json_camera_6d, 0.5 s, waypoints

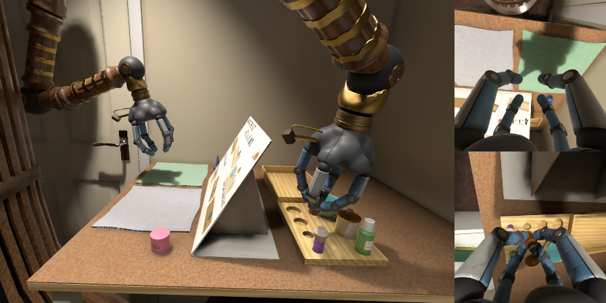R 207 110 497, -15 88 46, 69 -24 68, 19, tips 0 -19 178, 21 0 178, 0 20 178, -19 0 178. L -254 -14 811, 24 93 29, -76 -1 65, 52, tips 0 36 179, 36 0 179, 0 -36 179, -35 0 179. Base. Camera 349, 4 -96 -27
{"right": {"position": [0.207, 0.110, 0.497], "rotation": [-0.707, -0.416, 0.572, 0.692, -0.241, 0.680], "gripper": 0.019, "thumb": [0.000, -0.019, 0.178], "index": [0.021, 0.000, 0.178], "middle": [0.000, 0.020, 0.178], "ring": [-0.019, 0.000, 0.178]}, "left": {"position": [-0.254, -0.014, 0.811], "rotation": [-0.602, 0.376, -0.705, -0.763, -0.008, 0.647], "gripper": 0.052, "thumb": [0.000, 0.036, 0.179], "index": [0.036, 0.000, 0.179], "middle": [0.000, -0.036, 0.179], "ring": [-0.035, 0.000, 0.179]}, "base": [0.000, 0.000, 0.000]}

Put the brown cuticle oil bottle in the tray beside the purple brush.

{"right": {"position": [0.203, 0.160, 0.520], "rotation": [-0.708, -0.409, 0.575, 0.692, -0.243, 0.679], "gripper": 0.004, "thumb": [0.000, -0.001, 0.167], "index": [-0.005, 0.000, 0.162], "middle": [0.001, -0.006, 0.162], "ring": [0.007, 0.000, 0.162]}, "left": {"position": [-0.253, -0.014, 0.810], "rotation": [-0.602, 0.375, -0.705, -0.763, -0.008, 0.647], "gripper": 0.052, "thumb": [0.000, 0.036, 0.179], "index": [0.036, 0.000, 0.179], "middle": [0.000, -0.036, 0.179], "ring": [-0.036, 0.000, 0.179]}, "base": [0.000, 0.000, 0.000]}
